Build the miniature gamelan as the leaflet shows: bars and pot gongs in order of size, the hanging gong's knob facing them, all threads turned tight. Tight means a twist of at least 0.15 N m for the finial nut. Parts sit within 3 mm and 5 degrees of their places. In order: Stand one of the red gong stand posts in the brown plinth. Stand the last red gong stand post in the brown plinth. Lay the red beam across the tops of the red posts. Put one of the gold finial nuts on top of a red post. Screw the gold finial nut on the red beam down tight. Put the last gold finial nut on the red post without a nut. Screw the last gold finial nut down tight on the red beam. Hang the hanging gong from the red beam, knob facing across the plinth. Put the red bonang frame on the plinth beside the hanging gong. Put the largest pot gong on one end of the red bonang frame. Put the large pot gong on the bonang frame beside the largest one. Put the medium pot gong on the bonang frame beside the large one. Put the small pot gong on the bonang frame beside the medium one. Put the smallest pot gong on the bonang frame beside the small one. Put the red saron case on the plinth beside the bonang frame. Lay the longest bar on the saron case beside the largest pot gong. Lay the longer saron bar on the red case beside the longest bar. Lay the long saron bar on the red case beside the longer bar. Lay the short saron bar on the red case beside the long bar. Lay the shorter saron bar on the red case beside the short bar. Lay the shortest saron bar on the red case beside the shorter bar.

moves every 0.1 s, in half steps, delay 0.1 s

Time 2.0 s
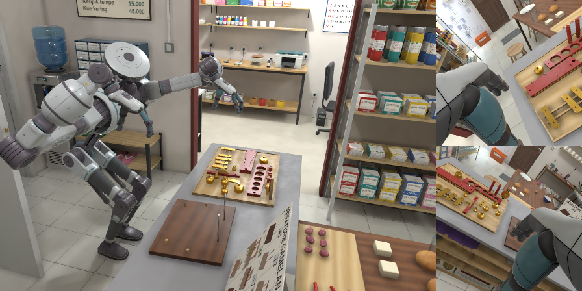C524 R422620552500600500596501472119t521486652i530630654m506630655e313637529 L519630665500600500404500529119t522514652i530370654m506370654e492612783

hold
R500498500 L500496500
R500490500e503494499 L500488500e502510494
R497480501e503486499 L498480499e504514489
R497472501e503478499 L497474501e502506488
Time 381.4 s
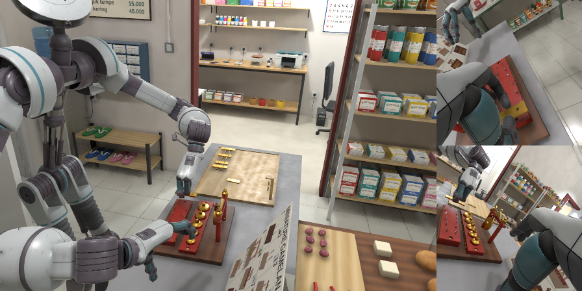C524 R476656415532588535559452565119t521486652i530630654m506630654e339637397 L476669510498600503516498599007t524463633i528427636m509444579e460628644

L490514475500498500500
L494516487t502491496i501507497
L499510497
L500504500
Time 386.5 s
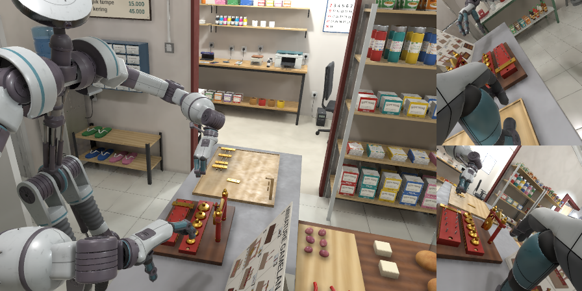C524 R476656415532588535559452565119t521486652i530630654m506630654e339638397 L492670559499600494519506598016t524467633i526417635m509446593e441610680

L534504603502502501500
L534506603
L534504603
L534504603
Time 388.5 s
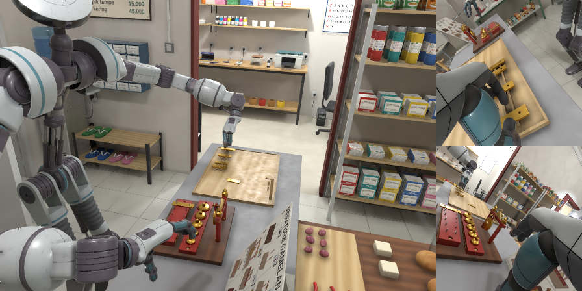C524 R476656415532588535559452565119t521486652i530630654m506630654e339638397 L523678648499600495523505597016t524467633i526417635m509446593e429594694

hold
L501512498
L501524496
L501528496
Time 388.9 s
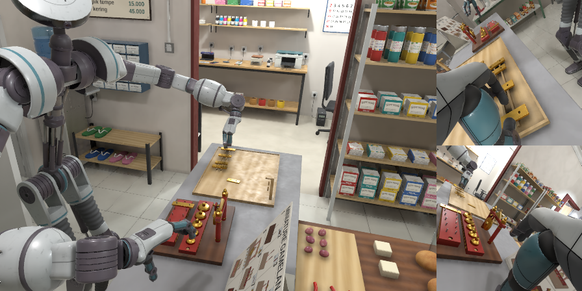C524 R476656415532588535559452565119t521486652i530630654m506630654e339638397 L523680648499600495523505597016t524467633i526417635m509446593e430595694

L501520498
hold
L500504500
L500500500
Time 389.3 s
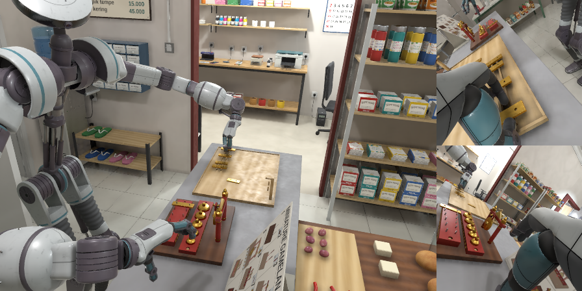C524 R476656415532588535559452565119t521486652i530630654m506630654e339638397 L523683648499600495522505597016t524467633i526417635m509446593e430597693

hold
L500500500t500499500i500502500
Lt500495500i501505500
hold
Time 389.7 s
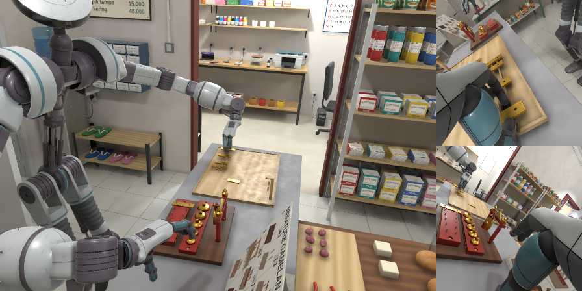C524 R476656415532588535559452565119t521486652i530630654m506630654e339638397 L523683648499600495523505597013t524466633i526419635m509446593e430597693

Li501505500
Lt499503500i500505500
Lt500504500i500505500
Li500505500
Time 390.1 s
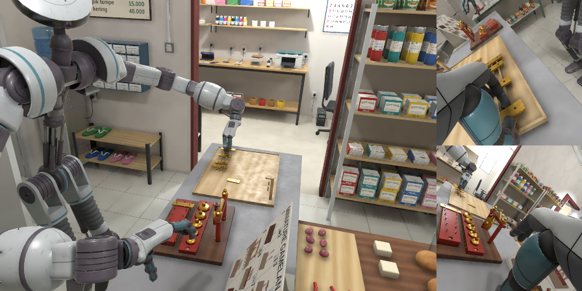C524 R476656415532588535559452565119t521486652i530630654m506630654e339638397 L523683648499600495523505597009t524465633i526424635m509446593e430597693

Lt500499499i500501499
Lt500495499i500502499m500500497
Lt500493498i500503498m500501496
Lt500496499i500502499
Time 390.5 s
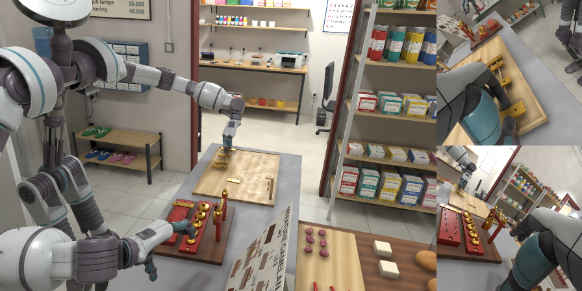C524 R476656415532588535559452565119t521486652i530630654m506630654e339638397 L523683648499600495523505597008t524464633i527427635m509446591e430597693

L500494500t500496499i500503499m500500496
L500488500i501504498
L500478500t500495499i501506498m500500497
L500472500t500494498m500500497
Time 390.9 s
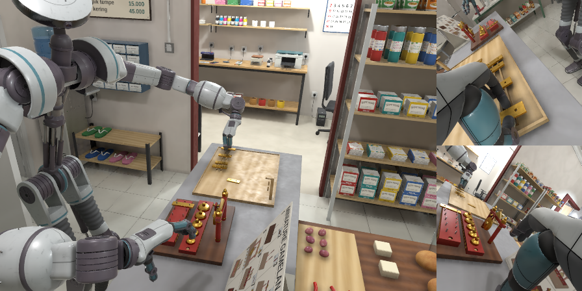C524 R476656415532588535559452565119t521486652i530630654m506630654e339638397 L523682648499600495523505597007t524463633i527427635m509446586e430597693

L500470500t501493497i501507497m500500497
L500474500t501492497i501508497m500499497
L500484500
Lt501490497i502509496m500499497
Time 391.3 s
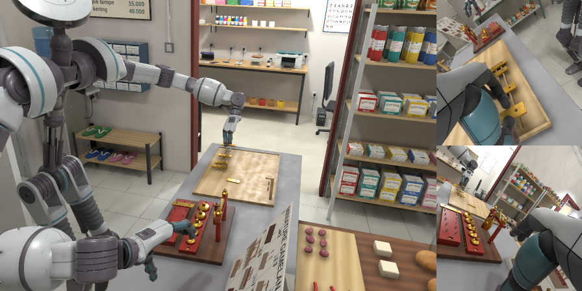C524 R476656415532588535559452565119t521486652i530630654m506630654e339638397 L523676648499600496523505597007t524464634i527427636m509446583e429594694

hold
hold
L496490483m500499498
L488482463
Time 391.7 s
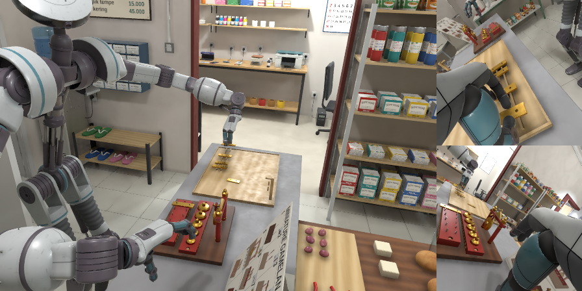C524 R476656415532588535559452565119t521486652i530630654m506630654e339638397 L523676647499600495522505597007t524463634i527427636m509445580e429594694

L480482441e495484507
L474486422500498500500e498486506
L472488406
L466494397499498502500
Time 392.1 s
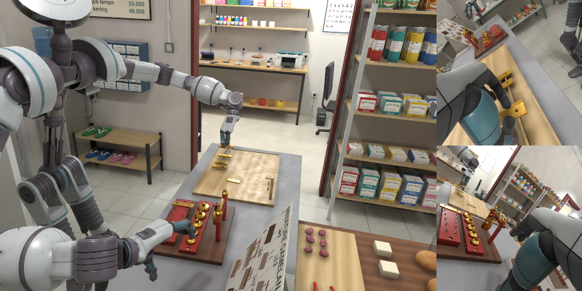C524 R476656415532588535559452565119t521486652i530630654m506630654e339637397 L518672633499600496522504598007t524463634i527427636m509444579e428591695

L466494393499498502500
L466496393500498500500
L466496393500498500500
L466496393e516518485
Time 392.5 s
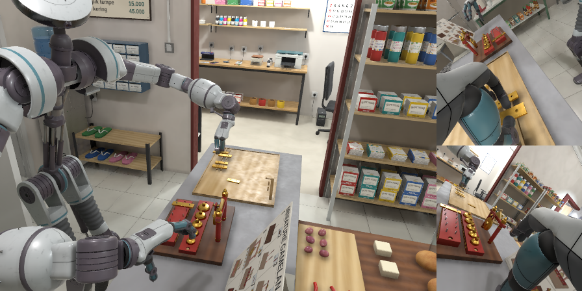C524 R476656415532588535559452565119t521486652i530630654m506630654e339637397 L511671610498600497520503598007t524463634i527427636m509444579e429593694

L466496393499498502500e520520482
L466496393e524528477
L466498393500498500500e525534473
L466498393500498500500e527534468
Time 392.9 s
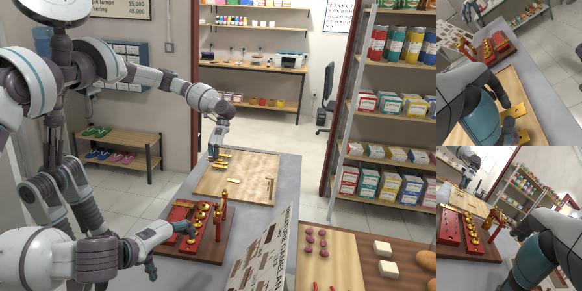C524 R476656415532588535559452565119t521486652i530630654m506630654e339638397 L502671584497600498519502598007t524463634i527427636m509444579e435601688

L468494394
L468496394500498500500
L463500394499496502500
L466496393
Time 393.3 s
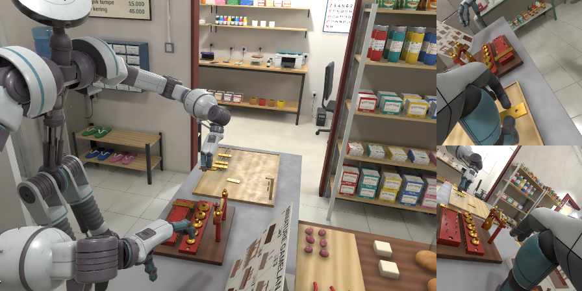C524 R476656415532588535559452565119t521486652i530630654m506630654e339637397 L495670564497600499517502598007t524463634i527427636m509444579e440607682

L466496393500498500500
L466498393e542538439
L466496393500498500500
L466496393
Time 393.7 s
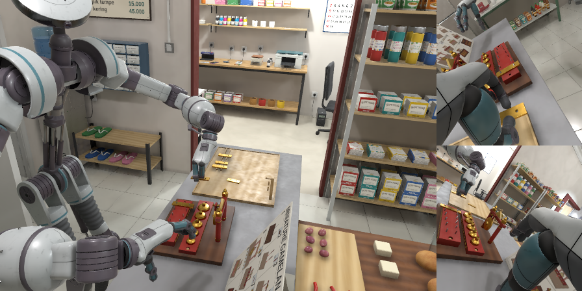C524 R476656415532588535559452565119t521486652i530630654m506630654e339637397 L488670541496600499516501599007t524463634i527427636m509444579e449616669

L466496393500498500500
L467498395500498500500
L467498402500498500500
L470498409
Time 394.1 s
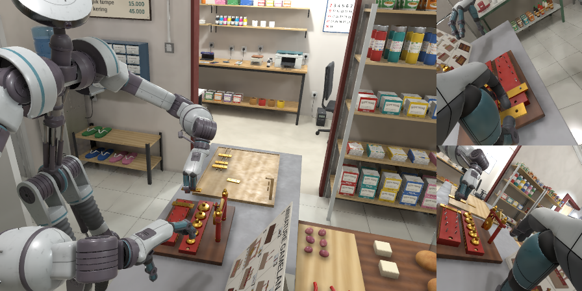C524 R476656415532588535559452565119t521486652i530630654m506630654e339637397 L480669518495600500514501599007t524463634i527427636m509444579e457625652

L473502419500498500500
L478504429
L481506443e512514451
L485510456e507510464
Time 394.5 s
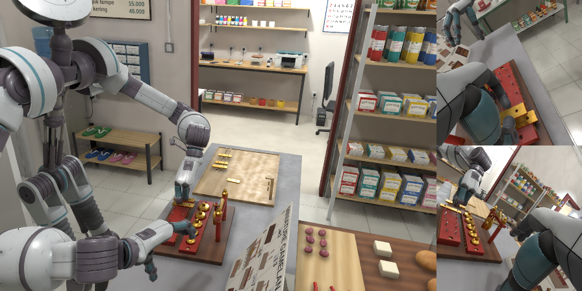C524 R476656415532588535559452565119t521486652i530630654m506630654e339637397 L475670501495600501513500599007t524463634i527427636m509444579e462631637

L491514473t502490496
L494518487
L499512497
hold
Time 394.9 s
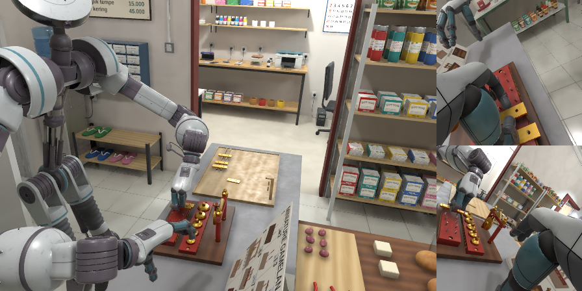C524 R476656415532588535559452565119t521486652i530630654m506630654e339637397 L473673496495600500513500599007t524463634i527427636m509444579e462633631

L500500500
hold
hold
L500498500
L499498502501500503500
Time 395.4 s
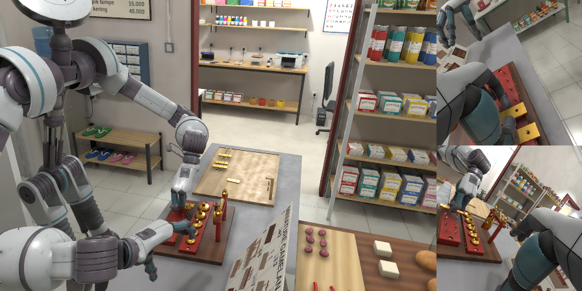C524 R476656415532588535559452565119t521486652i530630654m506630654e339637397 L473673496495600500513500599007t524463634i527427636m509444579e462633631

L499500504504500506500
L499500502504502506500
hold
hold
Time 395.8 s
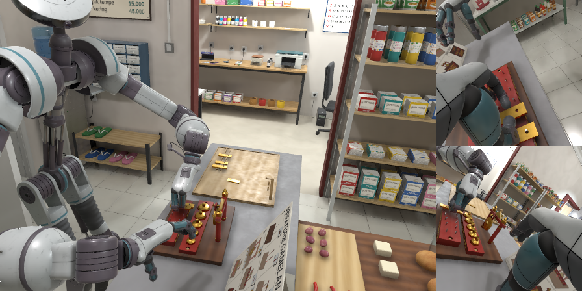C524 R476656415532588535559452565119t521486652i530630654m506630654e339637397 L473673496492600502514499599007t524463634i527427636m509444579e463633630

hold
L499502502
L499504502502500501500
L500504500
L500504500
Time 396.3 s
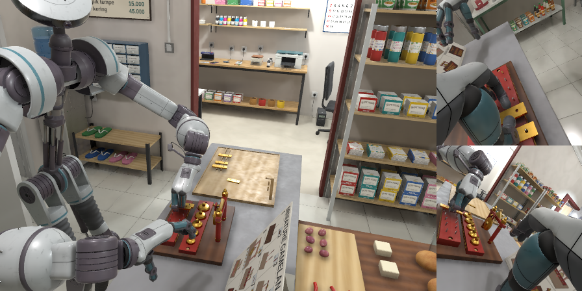C524 R476656415532588535559452565119t521486652i530630654m506630654e339637397 L473674496492600503514498599007t524463634i527427636m509444579e463633630

L500508500
L500510500
L500510500
L500508500
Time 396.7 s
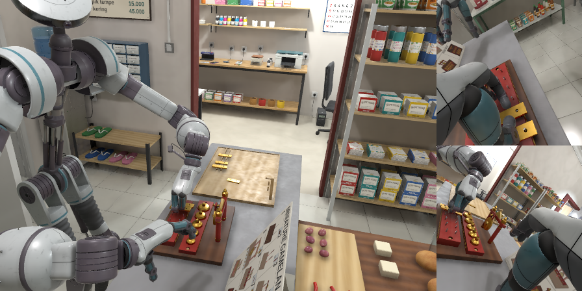C524 R476656415532588535559452565119t521486652i530630654m506630654e339637397 L473676496492600503514498599007t524463634i527427636m509444579e462634630

L500506500
L500504500
hold
hold
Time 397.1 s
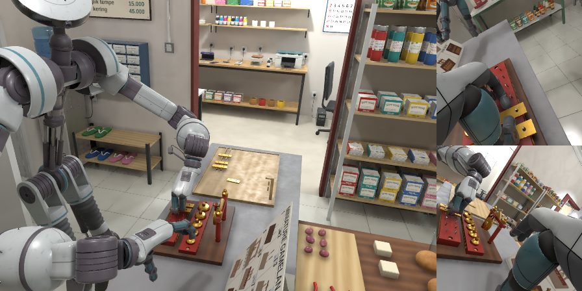C524 R476656415532588535559452565119t521486652i530630654m506630654e339637397 L473677496492600503514498599007t524463634i527427636m509444579e462634630

Lt501495498i500504498
Lt501500500i500501500
Lt500501500i500499500
hold
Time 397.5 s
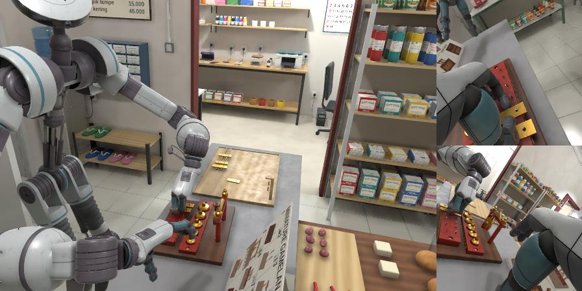C524 R476656415532588535559452565119t521486652i530630654m506630654e339637397 L473677496492600503514498599007t525463634i527427636m509444579e462634630

Lt500502500i500498500
Lt500503500i500498500
Lt500507500i500495500m500500501
Lt500510501i499491499m500501506
Lm500502509
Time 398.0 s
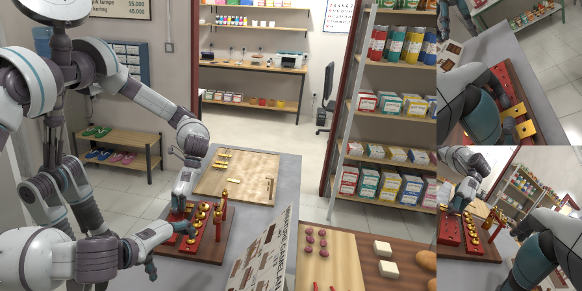C524 R476656415532588535559452565119t521486652i530630654m506630654e339637397 L473677496492600503514498599011t525466633i527424636m509444579e462634630

Lt499506500m500502509
L501490503i499499500m500500507
L501472503m500500505
L507460520t500499500
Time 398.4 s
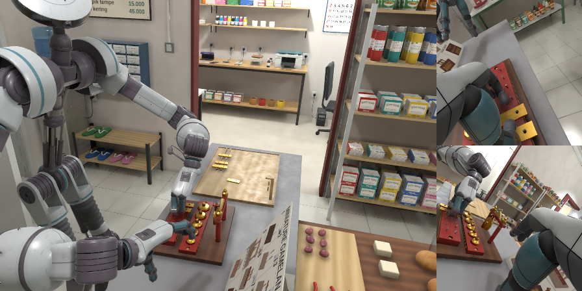C524 R476656415532588535559452565119t521486652i530630654m506630654e339637397 L473676496492600503514498599021t524473633i526417635m509446590e463633630

L518466549498500499500t500496500
L526478576498502499500t500494500
L535490595498502499500
L539500605498502499500
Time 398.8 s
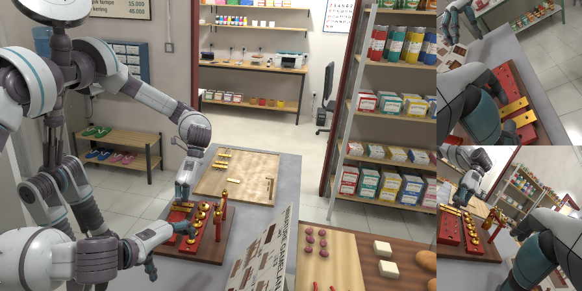C524 R476656415532588536559452565119t521486652i530630654m506630654e339637397 L476669506493600502515499599018t524469633i526417635m509446592e462629638

L539504605498504499500
L537506604499504497500
L537506604499502497500e467460580
L539506605498502499500e468458573
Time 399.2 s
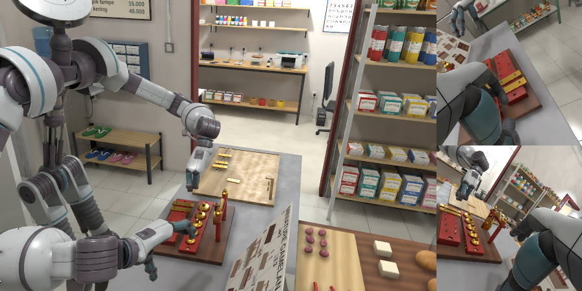C524 R476656415533588535559452565119t521486652i530630654m506630654e339637397 L485670528495600500517500599015t524467633i526417635m509446592e455623657

L540506603498502499500e464462566
L539506605498504499500e463464559
L539508605498504499500e464464555
L539508605e466464551
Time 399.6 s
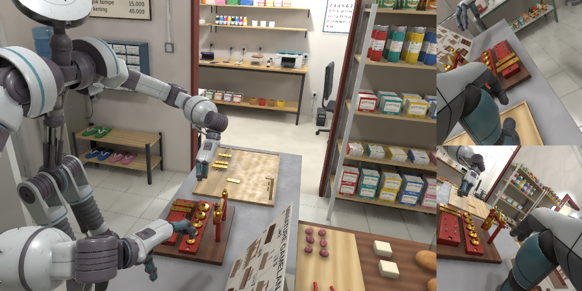C524 R476656415533588535559452565119t521486652i530630654m506630654e339637397 L493671551496600498519502598015t524467633i526417635m509446592e447614672

L540506603499502497500e468466545
L540506603499502497500e470466540
L537510604498502499500e472470534
L537512600498502499500e476474529
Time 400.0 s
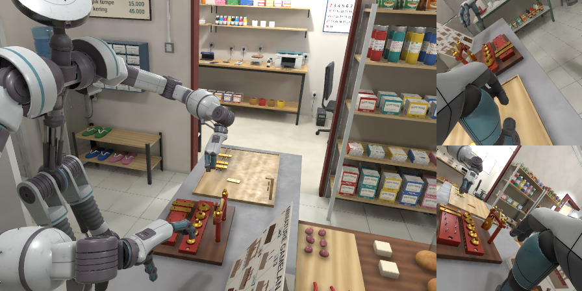C524 R476656415532588535559452565119t521486652i530630654m506630654e339637397 L502672573498600496521504598015t524467633i526417635m509446592e439606683

L532516591501504498500
L526518572501502498500
L518522548
L510522525
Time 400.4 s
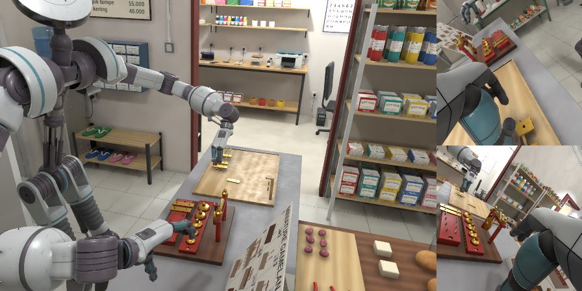C524 R476656415533588535559452565119t521486652i530630654m506630654e339637397 L510676594499600495522505597015t524467633i526417635m509446592e434602688

L505510508
hold
hold
L498500499500502500500
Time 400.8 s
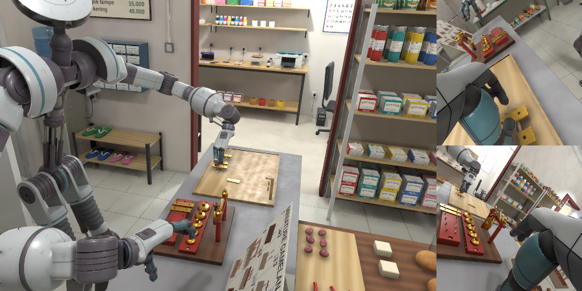C524 R476656415532588535559452565119t521486652i530630654m506630654e339637397 L511678596499600495522505597015t524467633i526417635m509446592e434603688

hold
hold
L501512498
L501522496
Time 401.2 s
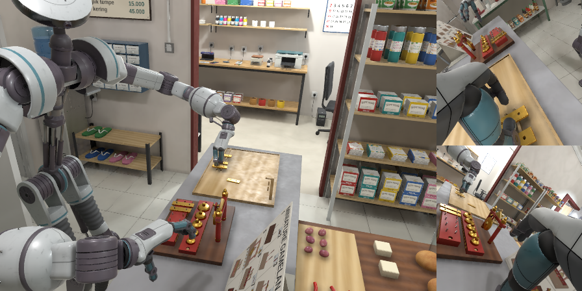C524 R476656415532588535559452565119t521486652i530630654m506630654e339637397 L511678596499600495523505597015t524467633i526417635m509446592e435603688

L501524498
L500518500
L500510500
hold
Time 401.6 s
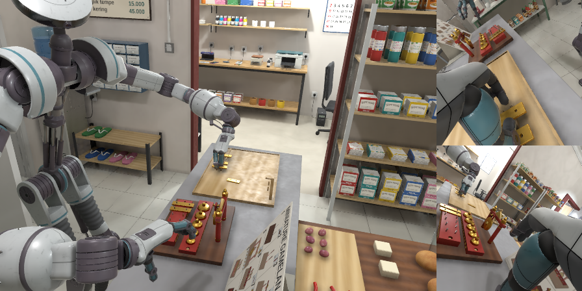C524 R476656415532588535559452565119t521486652i530630654m506630654e339638397 L511682595498600495523505597015t524467633i526417635m509446592e435605687

hold
Lt501500500
Lt500501501i500502500
Lt500498501i500505500
Lt500496501i501505500
